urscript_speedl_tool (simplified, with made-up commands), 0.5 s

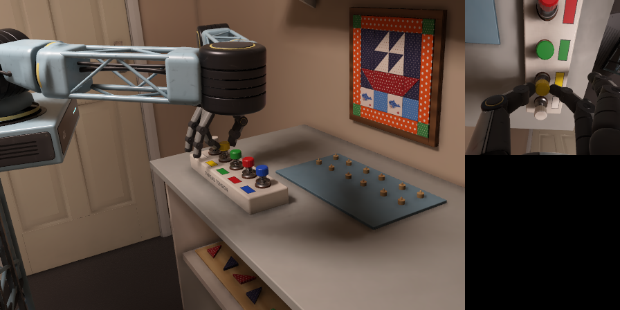R -61 438 1305, 0 100 0, -89 0 -45, 24, tips 0 -25 175, 30 94 176, 0 22 177, -30 95 176. Base. Camera 541, -3 35 94, 100 8 0

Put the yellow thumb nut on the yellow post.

speedl(in_tool([0.002, 0.001, 0.000, 0.00, -0.01, 1.51]), a=5)
rq_move(240)
set_thumb([0.000, 0.000, 0.000])
set_index([0.000, 0.000, 0.000])
set_middle([0.000, 0.000, 0.000])
set_ring([0.000, 0.000, 0.000])
set_base([0.000, 0.000, 0.000])
